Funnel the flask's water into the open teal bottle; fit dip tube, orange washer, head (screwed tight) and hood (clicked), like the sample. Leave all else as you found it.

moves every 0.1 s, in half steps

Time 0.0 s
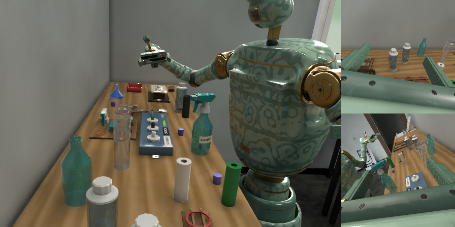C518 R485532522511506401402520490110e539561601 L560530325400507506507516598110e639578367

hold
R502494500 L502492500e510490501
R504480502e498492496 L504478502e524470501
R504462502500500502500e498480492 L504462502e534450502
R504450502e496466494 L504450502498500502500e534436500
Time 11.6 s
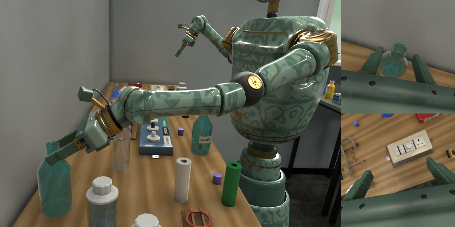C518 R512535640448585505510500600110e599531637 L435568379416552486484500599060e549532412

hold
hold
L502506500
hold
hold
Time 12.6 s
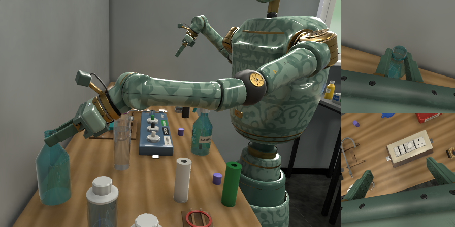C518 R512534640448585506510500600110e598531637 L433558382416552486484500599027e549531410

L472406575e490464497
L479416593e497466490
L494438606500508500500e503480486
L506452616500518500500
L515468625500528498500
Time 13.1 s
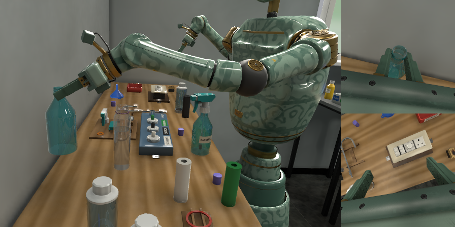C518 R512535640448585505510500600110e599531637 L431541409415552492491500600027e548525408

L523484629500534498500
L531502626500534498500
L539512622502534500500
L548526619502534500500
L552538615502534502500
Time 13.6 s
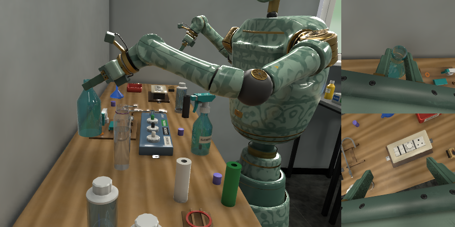C518 R512535640448585505510500600110e599531637 L441544440417553517520500598027e552530406

L556550607500532502500
L559558597500528502500
L560566579500520502500
L553570563502514502500
L532562536
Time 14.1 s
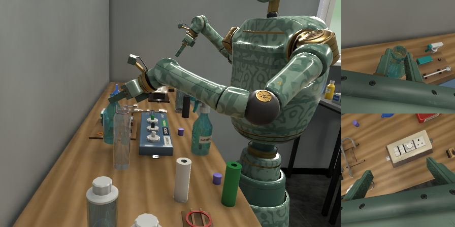C518 R512535640448585505510500600110e599531637 L455560462421552533538500592027e559543406

L511548513
L502534502
L502522500
L502514498
L500510498
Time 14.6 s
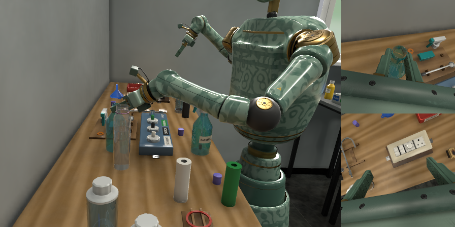C518 R512535640448585505510500600110e599531637 L455567462421552533538500592027e561547407

L500506498
hold
hold
L500504500
L500508500
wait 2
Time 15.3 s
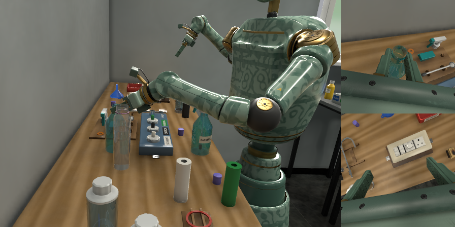C518 R512535640448585505510500600110e599531637 L455568462421551533538500592027e561548408

L500510500498500498540
L502510500498500498540
L500510498498500498540
L500498500500500500500
hold
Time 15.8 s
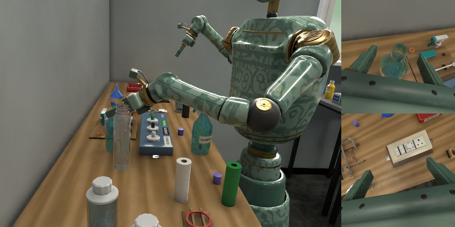C518 R512535640448585505510500600110e599531637 L455569462421552533538500592084e561548408

hold
L516486493
L545462480
L570438472
L580422468502498502500
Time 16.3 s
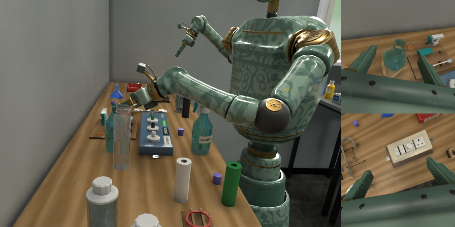C518 R512535640448585505510500600110e599531637 L463563459421552533538500592084e566546401

L582426456502498504500
L588448437502496506500
L581488418502494508500
L563534409503492510500e609502452
L537568414503494510500
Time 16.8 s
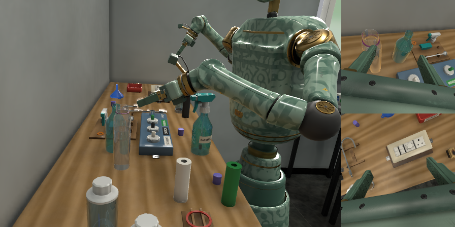C518 R512534640448585505510500600110e599531637 L483555442417546530534500594084e588543385

L514586421504494508500
L494584432502494508500
L479576443502496506500
L478554461
L489526481
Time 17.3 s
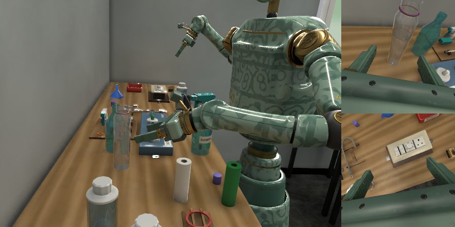C518 R512535640448585505510500600110e599531637 L482575425413541528530500595084e598547385

L498504496500498500500
hold
hold
L500500500
L498500502
L496500508500502500500 B500500503
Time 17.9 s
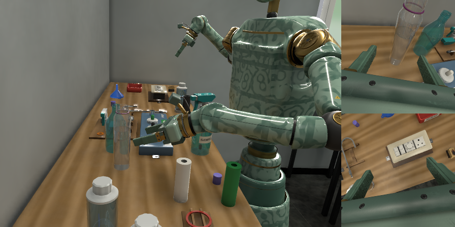C518 R512535640448585505510500600110e599531637 L481575425413541527529500596084e597548385

L491498516500504500500 B500500507
L487498521500504500500 B500500511
L483500527500506500500 B500500515
L478502533500508500500 B500500518
L476500537500508500500e466496508 B500500520
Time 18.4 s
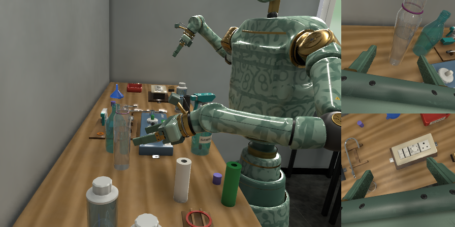C518 R507535635448585503506500600110e593531637 L481575425413540527530500595084e598549387

L474500541500508500500e463496510 B500500521
L474498541500510500500e463500512 B500500522
L474500543500510500500e463502514 B500500522
L474498541500508500500 B500500522
L476498541500508500500 B500500522
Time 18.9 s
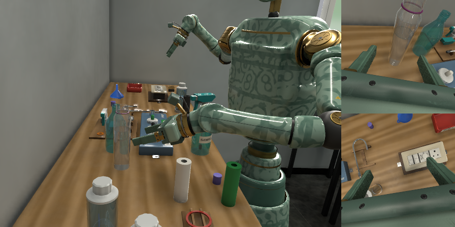C518 R497535627447585499498500600110e584531635 L481575426413541527530500595084e598549389

L478498537500508500500 B500500520
L480500531500508500500 B500500516
L485500525500506500500 B500500513
L489498519500504500500 B500500510
L493498512 B500500507
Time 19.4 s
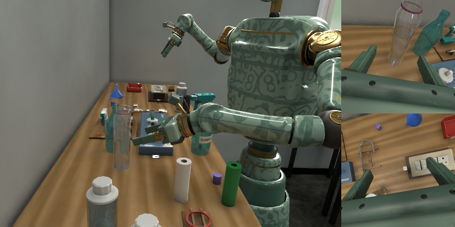C518 R491535620448585496492500600110e577531633 L481575426413541527530500595084e599549390

hold
hold
hold
R469514518500502502500 L483502509
R434532535500502504500 L467508518500502502500
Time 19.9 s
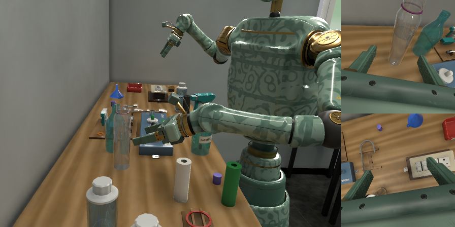C518 R489535621447585496492500600110e575531633 L480575426413540527530500595084e597549391

R409546547501506510500 L453512523
R403552549503510516500 L451510521502502502500
R403558549503512520500 L453510520
R401566547503514522500 L453510516
R399572545503514524500 L457510516
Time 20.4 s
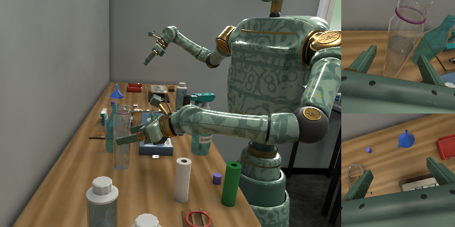C518 R464550633437578502501498600110e564538630 L467578432413539529531500595084e585549398

R404576539503514526500 L463508512
R410582535502514528500e458566456 L480506507
R418584528500514528500 L494502502
R429586520500514528500
R439588511501512526500
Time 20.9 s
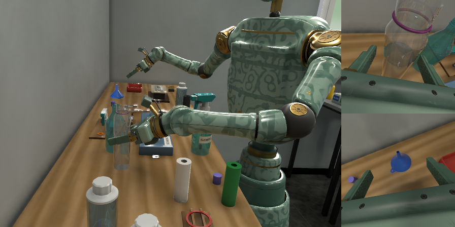C518 R441571642422562511513499599110e553553620 L462580433413539529531500595084e581549402

R454586500501510520500
R470576492501506514500
R486546491
R496518496
hold
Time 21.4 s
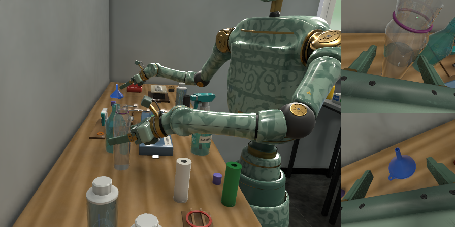C518 R434586641417553515518500598110e549562610 L462580433413539529531500595084e581549402

hold
R490514505 L500498500500500500462
R477530509
R469540510
R467542510
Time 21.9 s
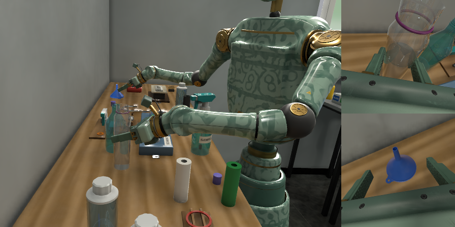C518 R430592642417553515518500598110e544562609 L462579433413539529531500595050e581548402

R467544510
R468542508
R472538506
R476532505
R486520503
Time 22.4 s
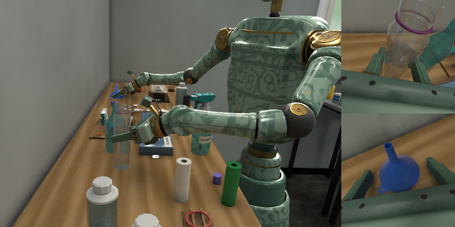C518 R422602644417553515518500598110e532558605 L462579433413539529531500595050e581549402

hold
hold
hold
R500506502502502498470
hold
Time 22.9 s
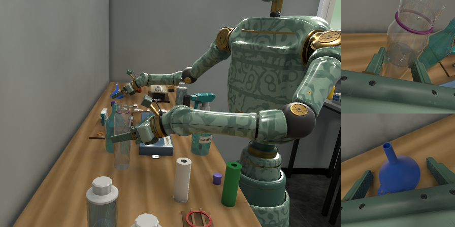C518 R421603644416553515518501598100e530558604 L462579433412539529531500595050e581549402

hold
L500500502
hold
hold
R502484500
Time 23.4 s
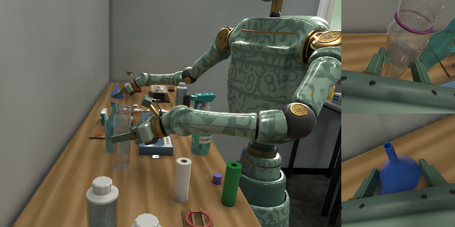C518 R421602644416553515518501598082e530558604 L462580433412539529531500595049e581549402

R504460494502500500500e524510509
R517430473508496502500e551522515
R533416446514490503500e571528516
R536408430526482507500
R530408424537472512500
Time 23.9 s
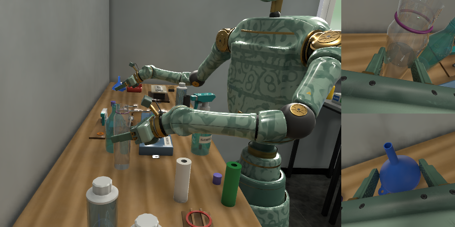C518 R426586635414549515512490599082e544562608 L462580433412539529531500595049e581549402

R524414421551464517500
R516418423561458519500
R510426424563456523500
R508430424565454528500
R506434422564454531500e524472531
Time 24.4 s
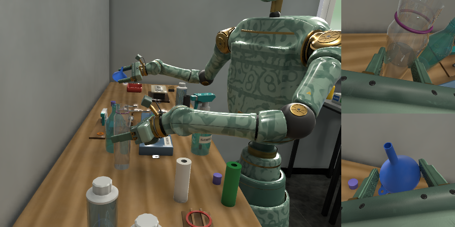C518 R430565616404527503486441580082e556560615 L462580433412539529531500595049e581549402

R504438424564454535500e514470531
R502442424562454541500e504452540
R502448428560454543500
R502450428560456545500
R502454426558458547500e462422538
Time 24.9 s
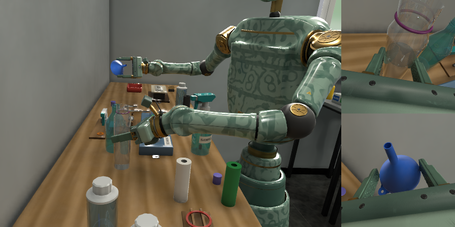C518 R431551597404499472493405529082e555546625 L462580433412539529531500595049e581549402

R502456424557460549500e451434523
R500458426555462551500e443440513
R502458424553464555500e440454501
R502460422553464557500e434452494
R502462420553466561500e433460486
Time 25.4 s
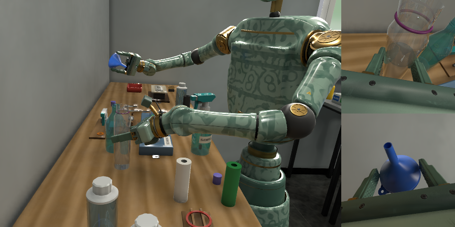C518 R431540577424480437537408484082e541532628 L462580433412539529531500595049e581549402

R502466418551470561500e433466480
R502468418547472561500e437484473
R500468418545474562500e444504465
R501472412541474564500e442512457
R501476406537476566500e437510451
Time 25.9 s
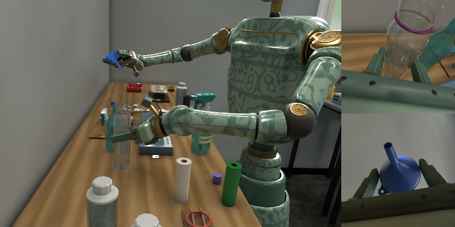C518 R431532555455478413584455468082e525530620 L462580433412539529531500595049e581549402

R501476400533476566500e435506444
R502478396527478566500e435502438
R504478388519478561500e436498432
R506482382511478555500e438496427
R511488378500478538500e442498421
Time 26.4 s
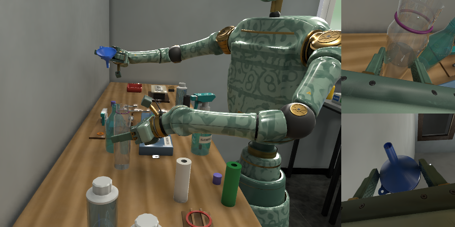C518 R432527527486481403598514483082e508530603 L462580433412539529531500595049e581549402

R515492377491478520500e446496415
R521498377482476499500e455498411
R527502379477476485500e461502408
R532510384475476477500e473520404
R538514388475476477500e485536401
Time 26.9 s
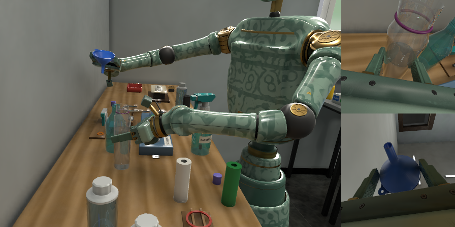C518 R437527496506465406599513502082e497531580 L462580433413539529531500595049e581549402

R546524392477480479500e497546406
R554528393477484483500
R560532399483490489500
R563538403488494491500
R554538425492498496500
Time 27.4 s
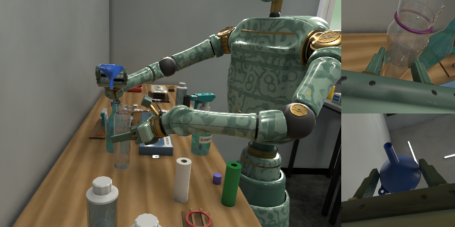C518 R451535468512449415599501514082e499543558 L462580433413539529531500595049e581549402

R543538446
R523536473
R509532490
R502520500
hold
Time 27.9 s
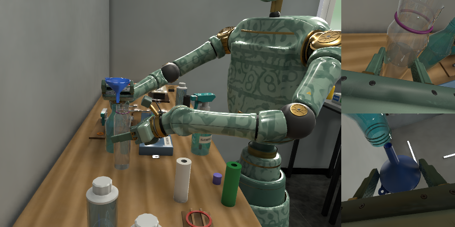C518 R456543461512447416599501514082e502547551 L462580433413539529531500595049e581549402

hold
hold
hold
R496504494
R493510488
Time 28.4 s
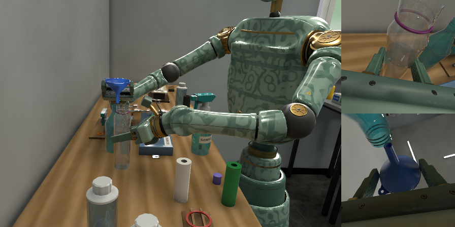C518 R456544461512447416599501514082e502547550 L462580433412539529531500595049e581549402

R495516488
R496522494500500498500
R498526498
R500526498
R500520498e516488435
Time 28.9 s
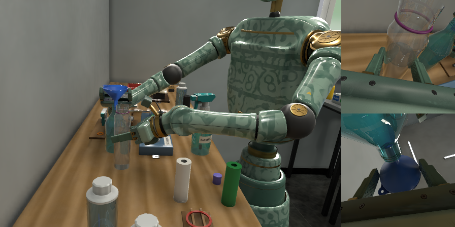C518 R455550459512447416599500514082e505547538 L462580433413539529531500595049e581549402

R502512500e516482433
Re510486454
R504502500
hold
hold
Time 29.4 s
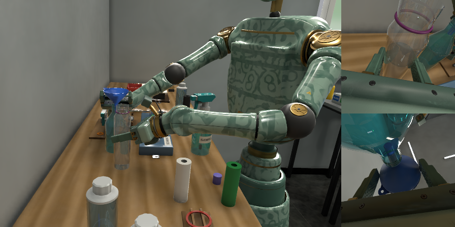C518 R455552459512447416599500514082e507544529 L462580433413539529531500595049e581549402

R500498500
hold
L500490500
L500472500
L492442502496502502500
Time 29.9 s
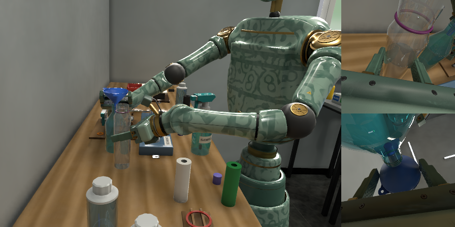C518 R455552459512447416599500514082e507545529 L462578433413539529531500595049e581548401

L482416507490504507500
L467406510477510513500
L455418516461516520500
L445432517451520525500
L439450517446520529500e447444521
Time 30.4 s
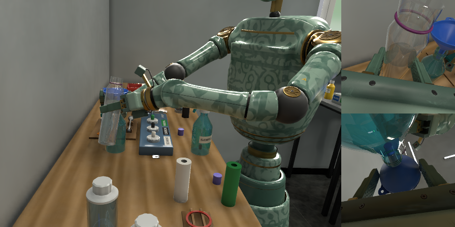C518 R455552459512447416599500514082e507545529 L452558436411535528539528588049e572537401

L441464517444520529500
L445478519444518527500
L449484521449516523500
L455488526457512520500e453448546
L467486522467508518500e468472538
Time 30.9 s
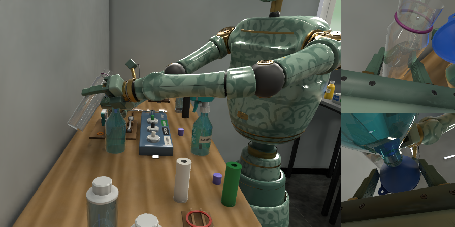C518 R455552459512447416599500514082e507544528 L438553441408527528539571558049e559523411

L485488513475504515500e493524524
L498494496481500511500e510554509
Re498504508 L503494490483498511500
L502494494485500511500
L502492502485500511500
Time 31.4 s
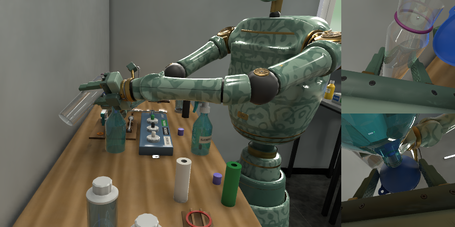C518 R455552459512447416599500514082e507545529 L436551442406521525531585544049e559531414

L502490500483500511500
L502490498483500511500
L500490498487500509500
L500494500494500506500
hold
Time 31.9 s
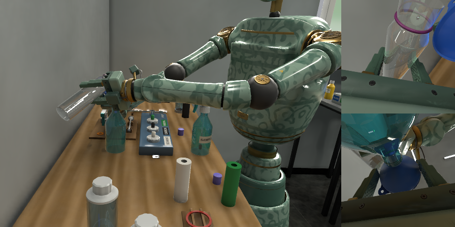C518 R455552459512447416599500514082e507544529 L436549442404516523524591534049e560535415

hold
hold
hold
hold
L504496502
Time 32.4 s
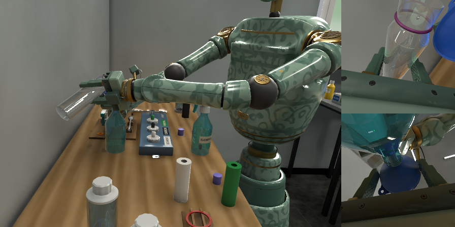C518 R455552459512447416599500514082e507544529 L436549442404516523523591534049e560535415

hold
hold
hold
hold
hold
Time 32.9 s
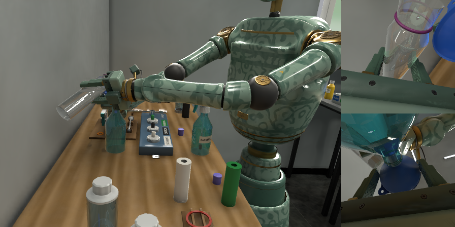C518 R455552459512447416599500514082e507544529 L436549442404516523523591534049e560535415

hold
hold
hold
hold
L502496500
